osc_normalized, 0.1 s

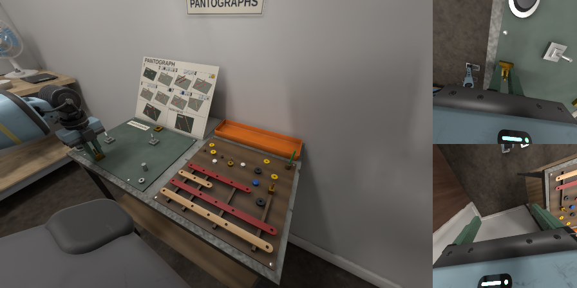R 384 -198 228, 0 0 -100, 0 100 0, 110. L 315 650 23, 0 -1 -100, 99 10 0, 15. Base. Head 34 39. Camera 210 48 414, 64 44 -63, 56 -83 0

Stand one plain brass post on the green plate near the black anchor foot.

[0.000, 0.000, 0.000, 0.000, 0.000, 0.000, -1.00, 0.000, 0.000, 0.000, 0.000, 0.000, 0.000, 0.53, 0.000, 0.000, 0.000, 0.000, 0.000]
